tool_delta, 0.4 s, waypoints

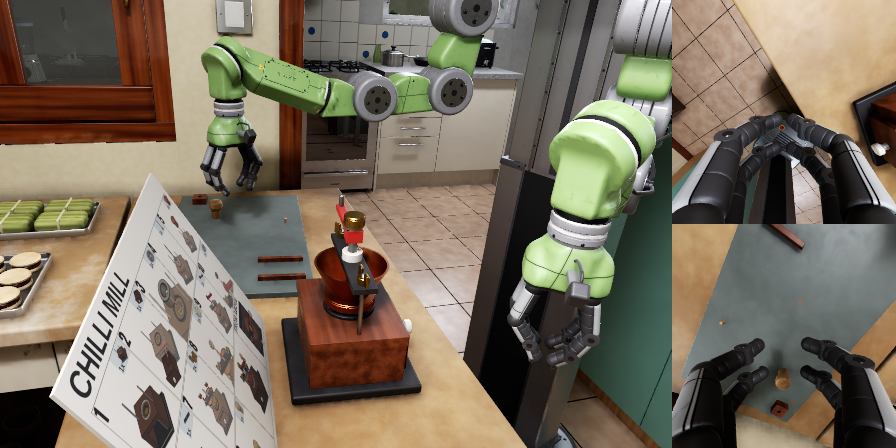R -204 366 981, 1 100 -1, -75 0 -66, 40, tips 18 -29 146, 18 27 146, -18 27 146, -18 -27 146. L 275 373 482, 0 100 1, -94 0 33, 4, tips 18 10 147, 18 -10 147, -18 -10 147, -18 10 147. Base. Camera 490, 2 42 91, 100 -5 0

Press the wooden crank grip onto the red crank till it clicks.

R391500539500499500502t500501500i500502500m500503500r500498500 L499501500500500500501t500500500i500500500m500500500r500500500 B500500500
